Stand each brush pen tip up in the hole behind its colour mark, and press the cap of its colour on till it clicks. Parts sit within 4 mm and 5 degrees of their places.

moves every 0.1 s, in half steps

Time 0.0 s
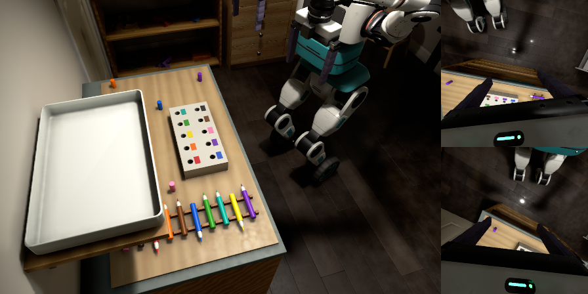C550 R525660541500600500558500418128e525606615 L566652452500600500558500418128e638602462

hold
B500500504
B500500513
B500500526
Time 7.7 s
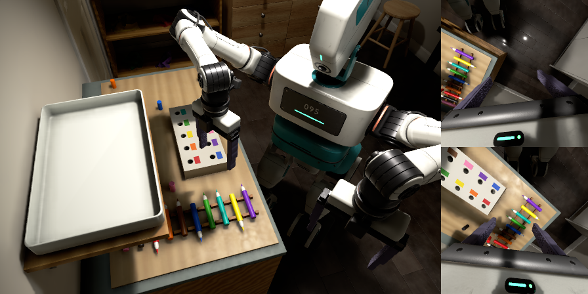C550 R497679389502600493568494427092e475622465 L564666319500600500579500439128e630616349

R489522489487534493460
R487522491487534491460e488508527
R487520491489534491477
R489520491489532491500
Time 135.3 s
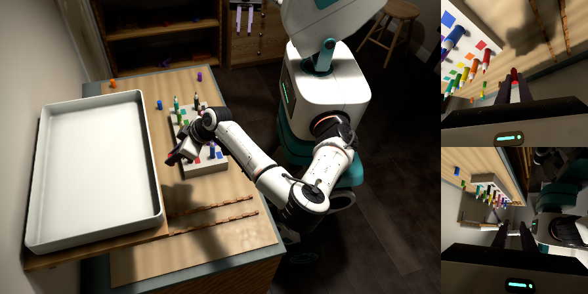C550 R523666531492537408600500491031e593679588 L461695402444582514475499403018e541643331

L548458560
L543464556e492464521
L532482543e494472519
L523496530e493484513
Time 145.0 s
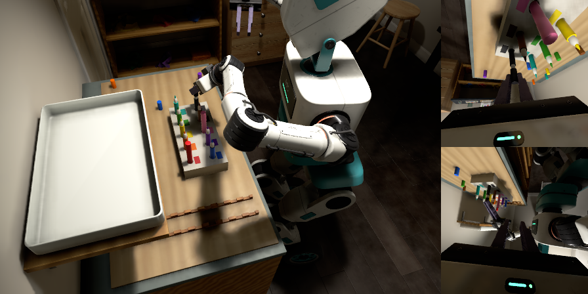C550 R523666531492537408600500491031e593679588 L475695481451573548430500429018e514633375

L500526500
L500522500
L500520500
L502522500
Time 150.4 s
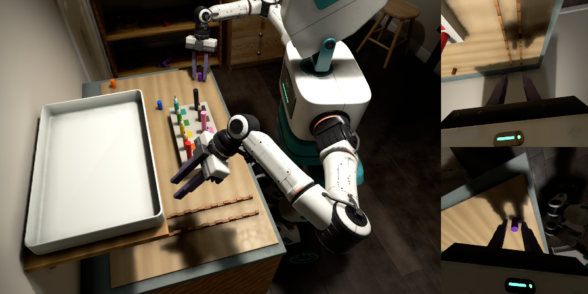C550 R476726540491594467597500474039e553666587 L468684366434573482526500403039e560647321

R500500500
R500500500500500500461
hold
hold
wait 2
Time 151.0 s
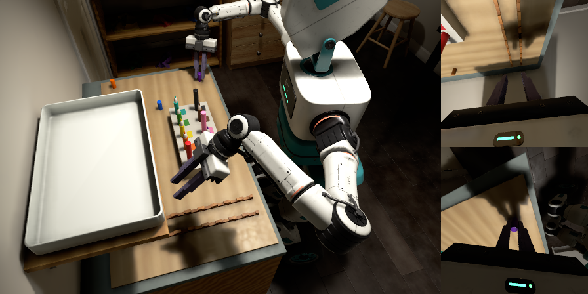C550 R476726540491594467597500474018e553666587 L468684366434573482526500403039e560647321

hold
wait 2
R500486500
R500468498e500486498
R503448486500498500500
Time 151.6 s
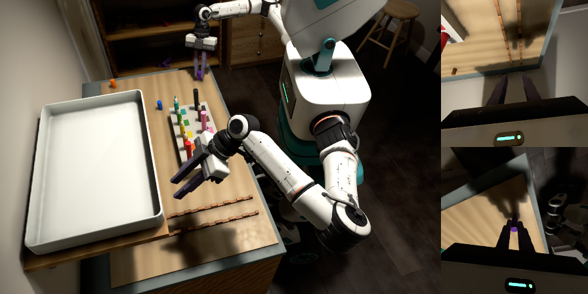C550 R476723540491594467597500474018e553664587 L468684366434573482526500403039e560647321

R505434469500494500500
R507428449502484500500
R508428433504478500500
R509432425504474500500
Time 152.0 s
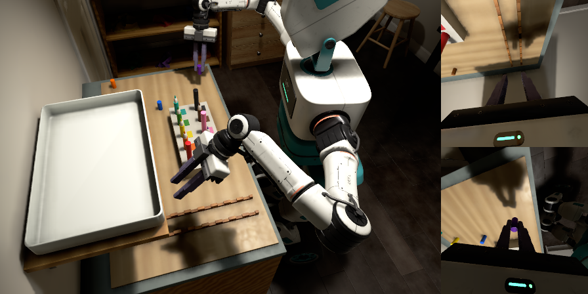C550 R477710531493594467598501482018e547660585 L468684366434573482526500403039e560647321

R511436421502472500500
R513438421502472500500
R513442419502472500500
R510444415500470498500e447456453
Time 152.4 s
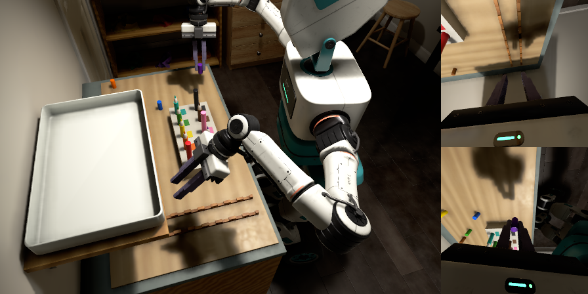C550 R480694512501595470600501506018e535653577 L468684366434573482526500403039e560647321

R512450413500470498500e449458448
R512454411500472500500
R512460409500472500500
R513468404500472500500
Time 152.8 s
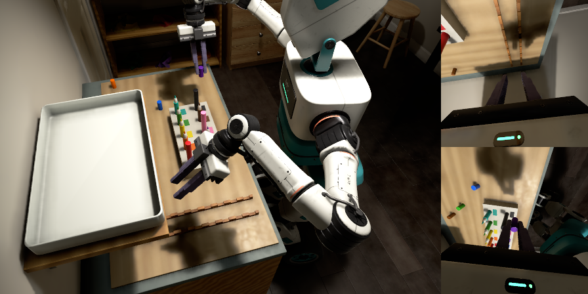C550 R482685495508595471597500525018e523644565 L468684366434573482526500403039e560647321

R513474402498472500500
R513482400498472498500
R513492400498472498500
R513502400496472498500
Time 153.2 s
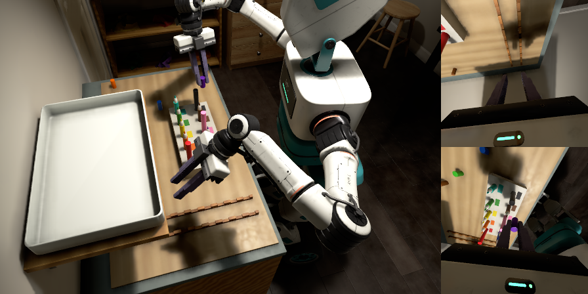C550 R484680473515595474589499546018e513640548 L468684366434573482526500403039e560647321

R515506400496472498500
R515512400496474500500
R513518400496474500500
R512522409496478498500
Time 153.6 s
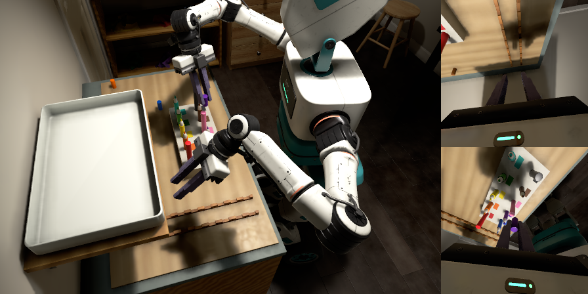C550 R487682448522594476576499565018e506640529 L468684366434573482526500403039e560647321

R511524421496486498500
R507526441496494500500
R505524463498498502500
R503516484
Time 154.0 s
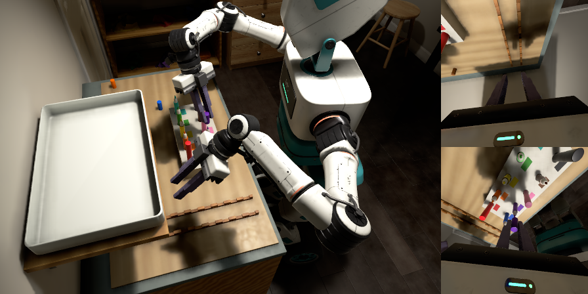C550 R489688435524594476571500571018e503642518 L468684366434573482526500403039e560647321

R500504496500500500500
R500500500
hold
R500502500
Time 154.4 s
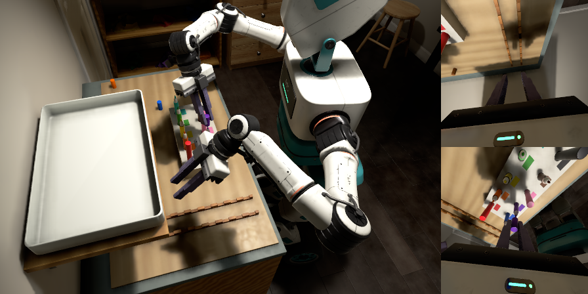C550 R489688434524594476571500571018e503642517 L468684366434573482526500403039e560647321

R502514502
R504530502
R502536502
R500536500
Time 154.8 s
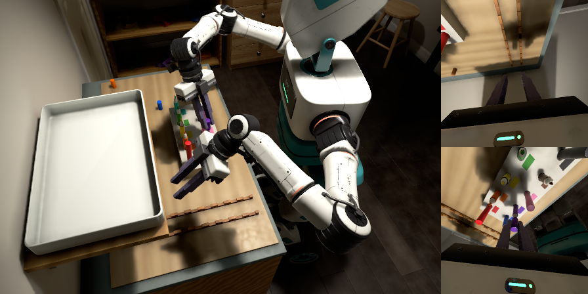C550 R490695434524594476571500571018e502645518 L468684366434573482526500403039e560647321

R500532500
R500526500
R500522500
R500520500
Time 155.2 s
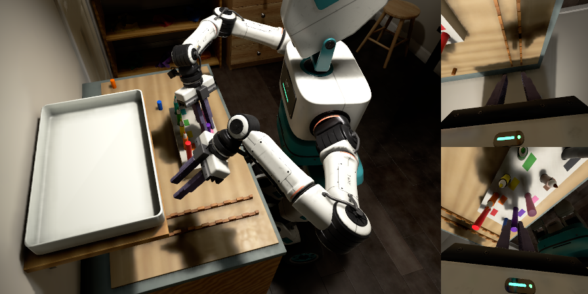C550 R490699434524594475571500571018e501647519 L468684366434573482526500403039e560647321

R500524502
R500528500
R498528500
R498526502
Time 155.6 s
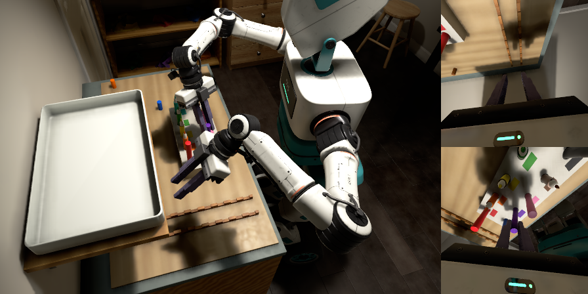C550 R490700434524594475571500571019e501648520 L469684366434573482526500403039e560647321

R498510502
R498500502502500502521
R498498500
R500498500
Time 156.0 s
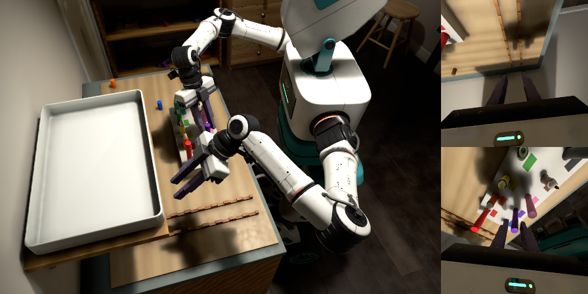C550 R489700434524594476571500571039e501648520 L468684366434573482526500403039e560648321

hold
R500498500
hold
hold
R496482504
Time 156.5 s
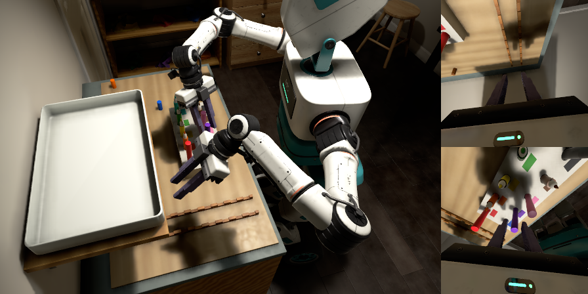C550 R489700434524594476571500571039e501648520 L468684366434573482526500403039e560647321

R491460509
R483440512498496504500
R473434514499490508500
R454440520499482514500
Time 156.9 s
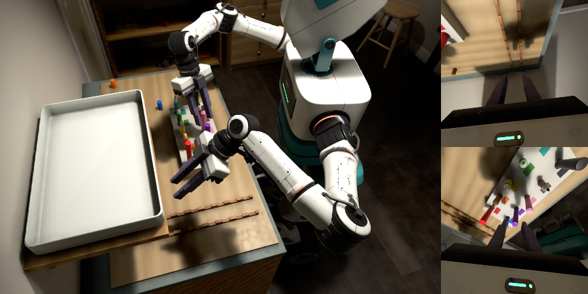C550 R486688437522595476568503573039e503642519 L468684366434573482526500403039e560647321

R436454526500476520500
R426470529498474522500
R423484531500472524500
R419494532502472524500
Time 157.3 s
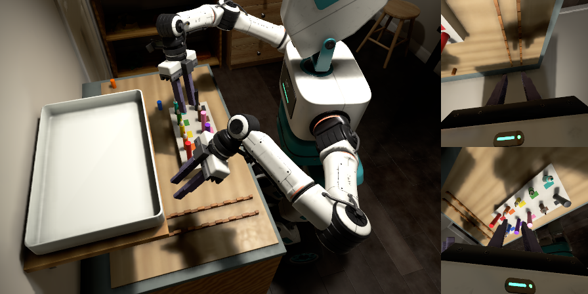C550 R471681443511597479551513585039e504639516 L468684366434573482526500403039e560647321

R417498532502474524500
R419500532502472524500
R419500532504472524500
R419506532504472524500
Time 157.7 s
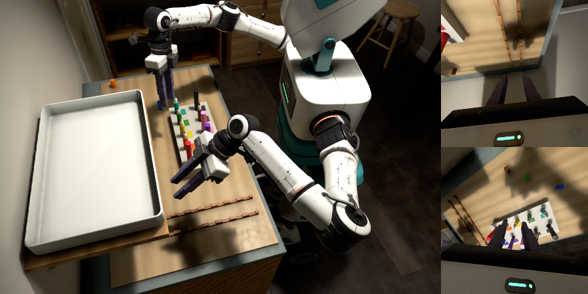C550 R455680450500598482533517593039e504639513 L468684366434573482526500403039e560647321

R418512530506472524500
R420520529506472522500
R424528529508472521500
R432542526508472523500
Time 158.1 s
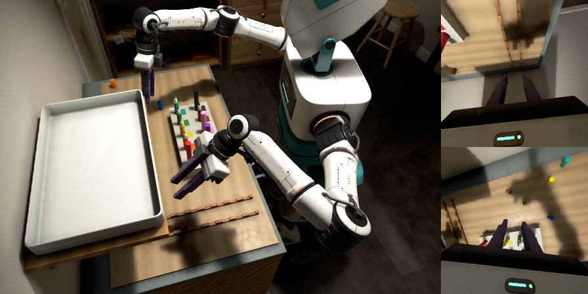C550 R436685458486598485507516599039e503641509 L468684366434573482526500403039e560647321

R442556521510472523500
R455568516510474521500
R469578511512474521500
R479580508510476519500
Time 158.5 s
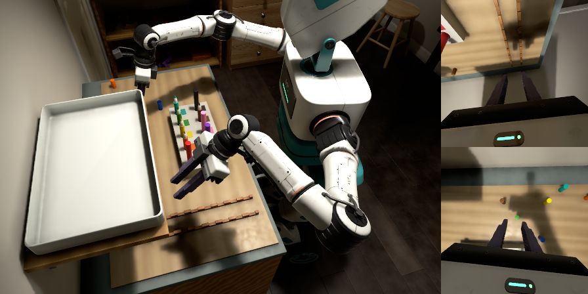C550 R426697462475596489487508599039e501648515 L468684366434573482526500403039e560647321

R482578506509480515500
R486564503505488510500
R492546501502496504500
R496522500
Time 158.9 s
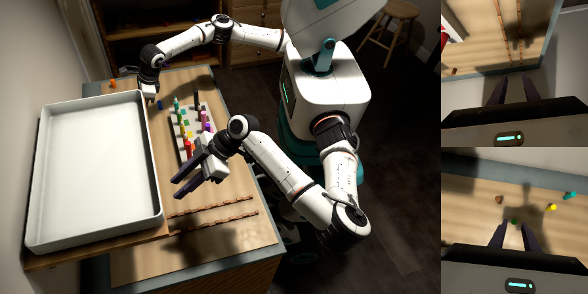C550 R423713463467594491474500597039e500655520 L468684366434573482526500403039e560647321

R500506498500500500500
hold
hold
R496518498
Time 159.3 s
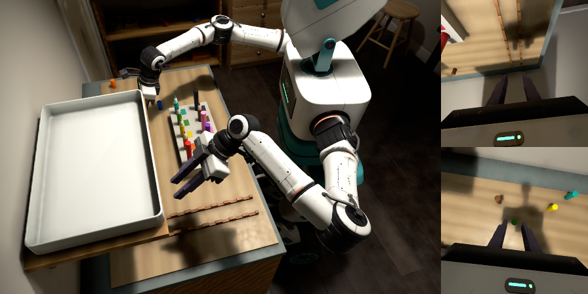C550 R422714463467594491474500597039e500655520 L468684366434573482526500403039e560647321

R494540497
R492548497
R492544497
R494532499
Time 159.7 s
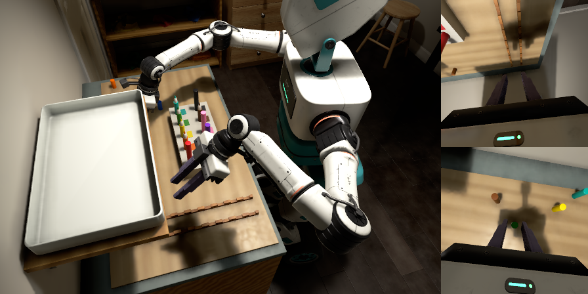C550 R421724462467594491474500597039e499660518 L468684366434573482526500403039e560647321

R496522500
R498510500
hold
hold
R502500500500500500461
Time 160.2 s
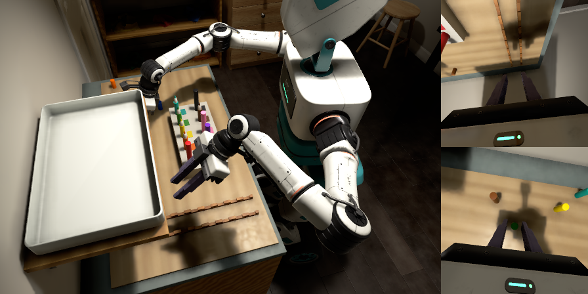C550 R420726462467594491474500597039e499661518 L468684366434573482526500403039e560647321

hold
R500500500
hold
hold
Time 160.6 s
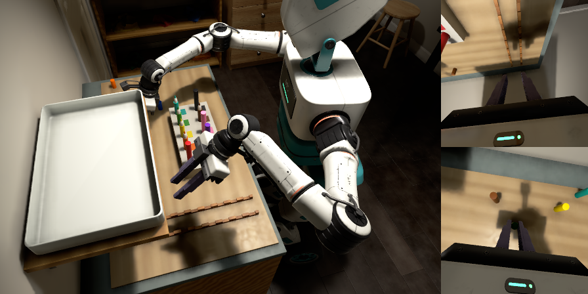C550 R420726462467594491474500597018e499661518 L468684366434573482526500403039e560647321

R500502500
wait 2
R500486500
R502468500
R512446499e505464506
